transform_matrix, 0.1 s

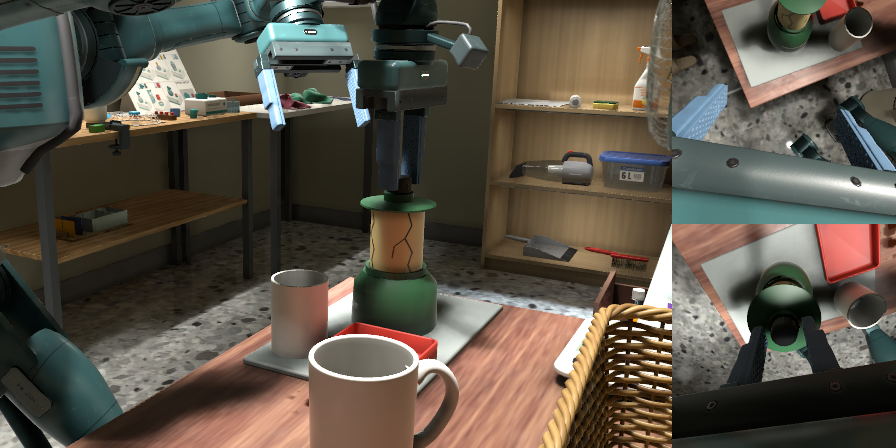R 531 13 177, 0 1 -100, -40 -92 0, 37. L 413 149 221, 32 -38 -87, -76 -65 0, 110. Camera 618 -770 318, -19 95 -24, 98 20 2
right matrix: 0.917 -0.399 -0.002 0.531 -0.399 -0.917 0.006 0.013 -0.004 -0.004 -1.000 0.177; gripper: 0.037
left matrix: 0.561 -0.763 0.320 0.413 -0.664 -0.646 -0.375 0.149 0.493 -0.002 -0.870 0.221; gripper: 0.110

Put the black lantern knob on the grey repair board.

right matrix: 0.580 -0.814 0.001 0.530 -0.814 -0.580 0.006 0.013 -0.004 -0.004 -1.000 0.177
